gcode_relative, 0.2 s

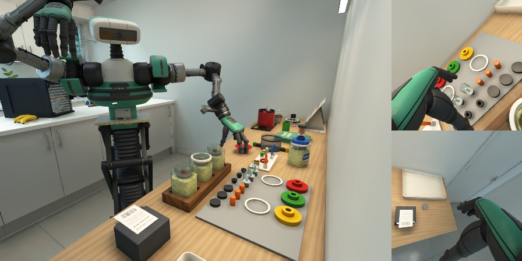R 499 -95 547, 0 0 -100, 100 0 0, 96, tips 15 -12 123, 21 106 124, 4 106 125, -13 107 122, -28 104 102. L 406 457 179, 1 1 -100, -89 -45 -2, 96, tips 15 12 123, 24 -105 125, 7 -106 125, -10 -40 66, -22 -39 60. Base. Camera 1147 64 491, -92 28 -27, 29 96 -1

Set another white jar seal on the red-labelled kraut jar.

T2 G91 G1 X8.7 Y26.5 Z-8.1 A0.1 B-0.2 C8.2 S96.0
